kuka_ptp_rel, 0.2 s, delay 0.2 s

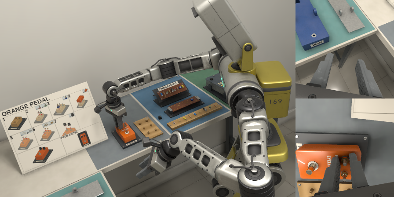R joints 77 12 -74 45 -108 90 -14, 594 -130 62, 0 0 -100, 71 -70 0, 18. L joints 83 84 -90 137 -136 55 60, 438 277 162, 73 -10 -68, -14 -99 0, 39. Torso joints 431. Base. Camera 255 1098 982, 12 -84 -53, -99 -6 -14

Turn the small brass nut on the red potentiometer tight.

R: PTP_REL {A1 -0.13, A2 0.14, A3 0.42, A4 0.29, A5 -0.45, A6 0.18, A7 -25.90}
L: PTP_REL {A1 0.05, A2 0.00, A3 0.04, A4 0.05, A5 0.06, A6 0.07, A7 -0.01}
